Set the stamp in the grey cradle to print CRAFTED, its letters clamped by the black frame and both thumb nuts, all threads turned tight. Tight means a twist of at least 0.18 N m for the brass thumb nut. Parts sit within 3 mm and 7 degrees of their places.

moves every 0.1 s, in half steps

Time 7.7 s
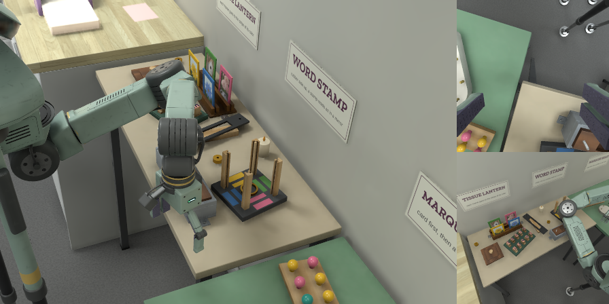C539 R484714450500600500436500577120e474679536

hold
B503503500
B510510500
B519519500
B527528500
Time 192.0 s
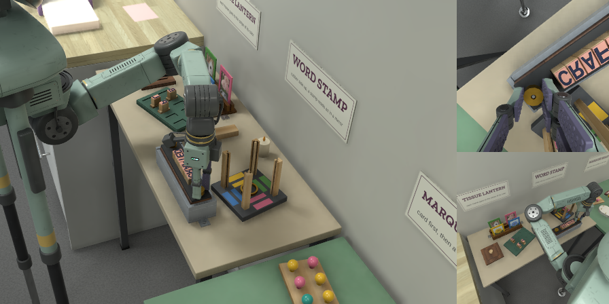C539 R493725496500600500526500596025e474684582

R500500500500518500500
hold
R501500499
R501500499500500500510
R501500499500500500508
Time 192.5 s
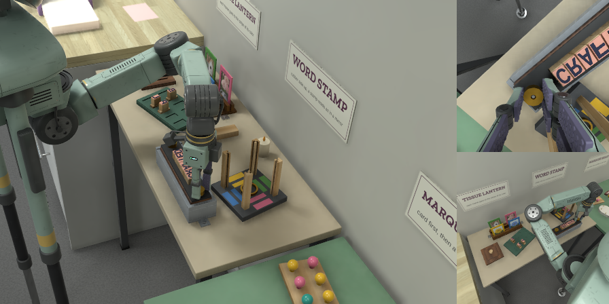C539 R493725496500600500529500596028e474684582

hold
hold
R500498500
R500490500
R500476500
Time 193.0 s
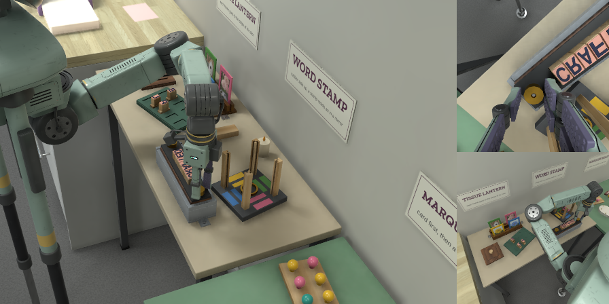C539 R493724496500600500530500596032e474684582

R500452500
R500432500
R499420501
R500422500
R500442500
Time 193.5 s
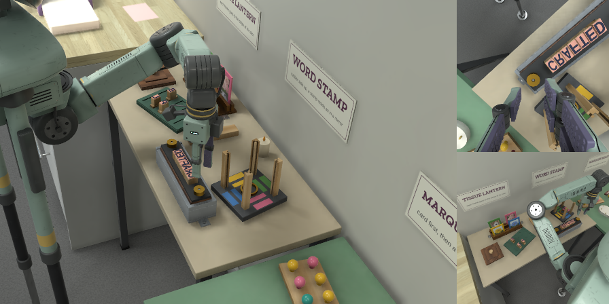C539 R493706496500600500530500596032e472676579

R500462500
R500484500
hold
hold
hold
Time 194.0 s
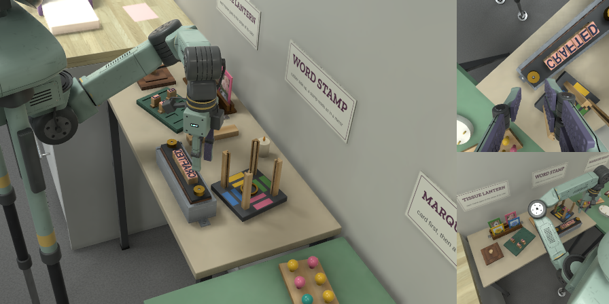C539 R493702496500600500530500596032e472674577

hold
hold
hold
hold
hold
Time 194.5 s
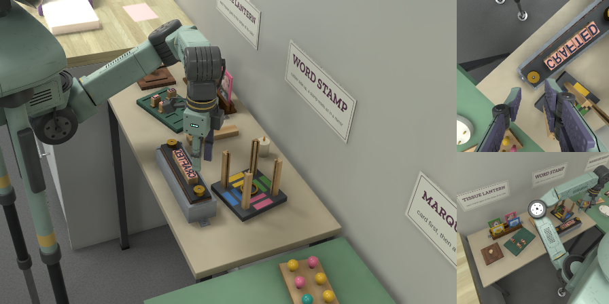C539 R493702496500600500530500596032e472674577

done
